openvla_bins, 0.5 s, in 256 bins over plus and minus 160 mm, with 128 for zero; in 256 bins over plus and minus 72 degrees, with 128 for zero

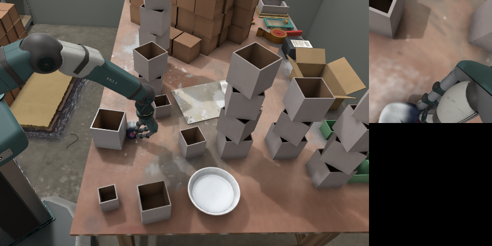R -190 41 1142, -66 45 60, 74 51 44, 0, tips 11 35 124, 23 45 124, 5 49 126. Base. Camera 1709, 8 -67 -74

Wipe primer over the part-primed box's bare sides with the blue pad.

127 90 67 128 128 128 0 128 128 128 128 128 128 128 128 128 128 128 128
